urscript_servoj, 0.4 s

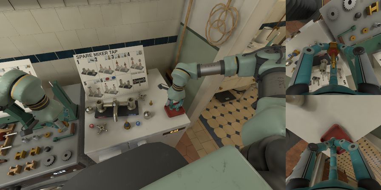R joints 92 62 -117 112 -122 79 -71, 418 -347 916, 0 0 -100, 19 -98 0, 4, tips 0 -10 146, 9 5 146, -8 5 146. L joints 81 44 -84 112 -134 113 116, 459 201 1005, 0 0 -100, 8 100 0, 24, tips 0 20 147, 18 -10 146, -18 -10 147. Torso joints 452. Base. Head -22 49. Camera 99 -30 1485, 61 -25 -75, -38 -93 0
servoj([1.5981, 1.0864, -2.0337, 1.9602, -2.1244, 1.3705, -1.2414]) # right
rq_move(248) # right
set_thumb([0.000, -0.010, 0.146]) # right
set_index([0.009, 0.005, 0.146]) # right
set_middle([-0.008, 0.005, 0.146]) # right
servoj([1.4103, 0.7613, -1.4612, 1.9560, -2.3306, 1.9738, 2.0297]) # left
rq_move(211) # left
set_thumb([0.000, 0.020, 0.147]) # left
set_index([0.018, -0.010, 0.146]) # left
set_middle([-0.018, -0.010, 0.147]) # left
set_torso([0.452])
set_base([0.000, 0.000, 0.0000])
set_head([-0.3869, 0.8497])

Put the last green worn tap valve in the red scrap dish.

servoj([1.5545, 1.0746, -2.0348, 1.9404, -2.1399, 1.3314, -1.2212]) # right
rq_move(255) # right
set_thumb([0.000, -0.002, 0.142]) # right
set_index([-0.002, -0.001, 0.140]) # right
set_middle([0.003, -0.002, 0.139]) # right
servoj([1.4114, 0.7612, -1.4609, 1.9563, -2.3299, 1.9749, 2.0294]) # left
rq_move(238) # left
set_thumb([-0.001, 0.003, 0.139]) # left
set_index([0.003, 0.000, 0.138]) # left
set_middle([0.000, 0.003, 0.136]) # left
set_base([0.000, 0.000, 0.0001])
set_head([-0.3858, 0.8494])
